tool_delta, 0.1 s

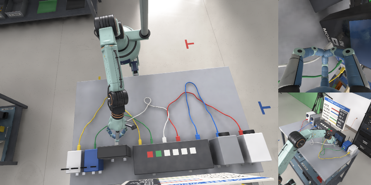R -177 907 122, -14 79 -60, -76 -48 -45, 1, tips 0 -9 133, 5 3 130, -8 6 133. Base. Camera 948, -6 92 39, 100 7 0

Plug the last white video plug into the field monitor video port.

R503501502500500500499t500506496i495497497m508494494 B500500500
